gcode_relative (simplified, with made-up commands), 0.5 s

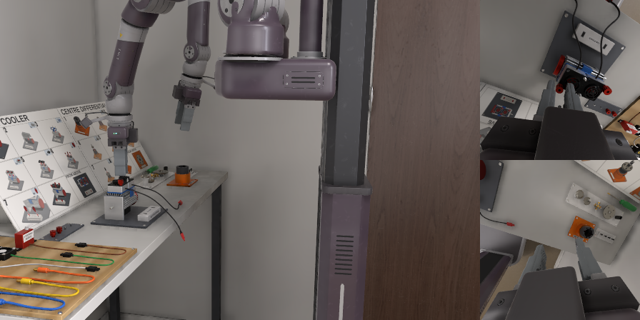R 322 -305 984, 24 -12 -96, 48 -85 22, 52. L 437 -77 879, 0 0 -100, -19 98 0, 19. Base. Camera -41 1166 1159, 12 -97 -19, -99 -12 1

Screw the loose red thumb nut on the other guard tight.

T2 G91 G1 X-0.5 Y-0.5 Z-0.2 A-0.4 B0.0 C56.1 S19.0
